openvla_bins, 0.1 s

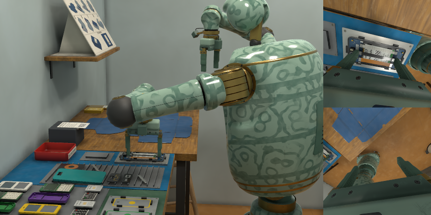R 202 -170 1859, -1 97 23, 52 -19 83, 110. L -64 162 1599, 0 97 23, 100 3 -9, 101. Base. Camera 548, 1 -97 -23

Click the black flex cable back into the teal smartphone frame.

128 128 128 128 128 128 255 128 130 129 128 128 128 215 128 128 128
